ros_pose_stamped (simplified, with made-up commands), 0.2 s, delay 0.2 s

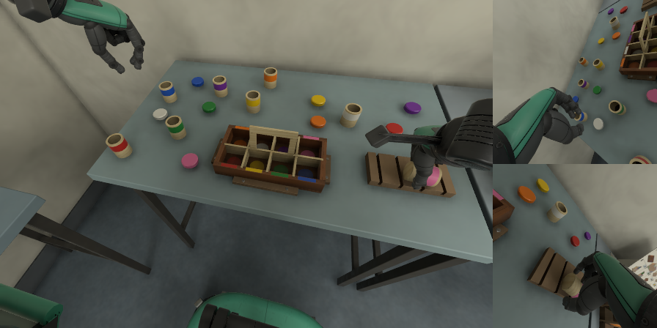R 478 -235 46, -4 -25 -97, 99 -12 -1, 33, tips 15 14 124, 15 80 126, 6 44 75, -10 40 66, -22 39 59. L 520 379 189, 10 14 -98, -81 58 1, 17, tips 15 -31 124, 24 -63 126, 6 -63 125, -10 -40 66, -22 -39 60. Base. Camera 158 20 429, 56 18 -81, 24 -97 -5
right_pose: {position: {x: 0.4780, y: -0.2345, z: 0.0458}, orientation: {x: 0.741, y: 0.659, z: -0.100, w: 0.081}}
right_gripper: {position: 0.0329}
right_thumb: {thumb_x: 0.0148, thumb_y: 0.0138, thumb_z: 0.1244}
right_index: {index_x: 0.0150, index_y: 0.0799, index_z: 0.1257}
right_middle: {middle_x: 0.0063, middle_y: 0.0435, middle_z: 0.0746}
right_ring: {ring_x: -0.0096, ring_y: 0.0403, ring_z: 0.0663}
right_little: {little_x: -0.0215, little_y: 0.0387, little_z: 0.0593}
left_pose: {position: {x: 0.5200, y: 0.3793, z: 0.1890}, orientation: {x: -0.457, y: 0.885, z: 0.043, w: 0.076}}
left_gripper: {position: 0.0170}
left_thumb: {thumb_x: 0.0151, thumb_y: -0.0310, thumb_z: 0.1243}
left_index: {index_x: 0.0238, index_y: -0.0631, index_z: 0.1259}
left_middle: {middle_x: 0.0064, middle_y: -0.0628, middle_z: 0.1254}
left_ring: {ring_x: -0.0096, ring_y: -0.0403, ring_z: 0.0659}
left_little: {little_x: -0.0216, little_y: -0.0392, little_z: 0.0596}
base: {forward: 0.0000, left: 0.0000, turn_left: 0.000}

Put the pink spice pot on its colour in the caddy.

right_pose: {position: {x: 0.4782, y: -0.2345, z: 0.0444}, orientation: {x: 0.741, y: 0.659, z: -0.100, w: 0.081}}
right_gripper: {position: 0.0253}
right_thumb: {thumb_x: 0.0148, thumb_y: 0.0198, thumb_z: 0.1244}
right_index: {index_x: 0.0150, index_y: 0.0749, index_z: 0.1257}
right_middle: {middle_x: 0.0063, middle_y: 0.0436, middle_z: 0.0748}
right_ring: {ring_x: -0.0096, ring_y: 0.0403, ring_z: 0.0664}
right_little: {little_x: -0.0211, little_y: 0.0388, little_z: 0.0585}
left_pose: {position: {x: 0.5200, y: 0.3795, z: 0.1890}, orientation: {x: -0.457, y: 0.885, z: 0.042, w: 0.076}}
left_thumb: {thumb_x: 0.0151, thumb_y: -0.0309, thumb_z: 0.1244}
left_index: {index_x: 0.0238, index_y: -0.0632, index_z: 0.1259}
left_middle: {middle_x: 0.0063, middle_y: -0.0628, middle_z: 0.1253}
left_ring: {ring_x: -0.0096, ring_y: -0.0404, ring_z: 0.0660}
left_little: {little_x: -0.0215, little_y: -0.0392, little_z: 0.0597}
base: {forward: -0.0001, left: -0.0001, turn_left: 0.000}
